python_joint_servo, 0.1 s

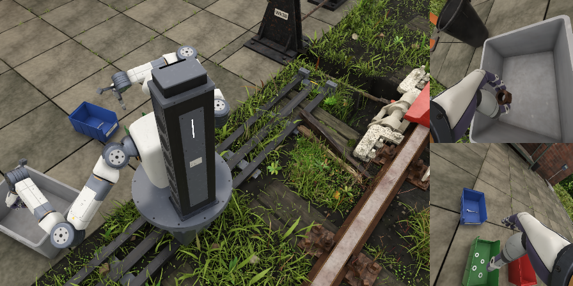R joints 98 9 -90 101 -119 91 -88, 515 79 374, 0 0 -100, 100 0 0, 96, tips 15 -12 123, 21 106 124, 4 106 125, -13 107 122, -28 104 102. L joints -42 50 57 110 47 -92 51, 268 635 219, -10 -24 -97, -36 -90 26, 32, tips 15 -22 124, 24 -69 125, 6 -68 125, -10 -43 56, -22 -41 51. Torso joints 19. Base. Camera -814 285 1560, 55 -31 -77, -50 -87 -1
right.servo_j([1.715, 0.151, -1.569, 1.769, -2.072, 1.595, -1.530])
right.gripper.move(0.096)
right.move_thumb(0.015, -0.012, 0.123)
right.move_index(0.021, 0.106, 0.124)
right.move_middle(0.004, 0.106, 0.125)
right.move_ring(-0.013, 0.107, 0.122)
right.move_little(-0.028, 0.104, 0.102)
left.servo_j([-0.730, 0.870, 0.988, 1.915, 0.817, -1.602, 0.885])
left.gripper.move(0.032)
left.move_thumb(0.015, -0.022, 0.124)
left.move_index(0.024, -0.069, 0.125)
left.move_middle(0.006, -0.068, 0.125)
left.move_ring(-0.010, -0.043, 0.056)
left.move_little(-0.022, -0.041, 0.051)
torso.move(0.019)
base.move(0.000, 0.000, 0.000)

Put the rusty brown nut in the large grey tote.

left.servo_j([-0.711, 0.838, 0.851, 1.876, 0.750, -1.486, 0.921])
left.gripper.move(0.017)
left.move_thumb(0.017, -0.044, 0.118)
left.move_index(0.022, -0.059, 0.123)
left.move_middle(0.006, -0.058, 0.122)
left.move_little(-0.022, -0.042, 0.050)
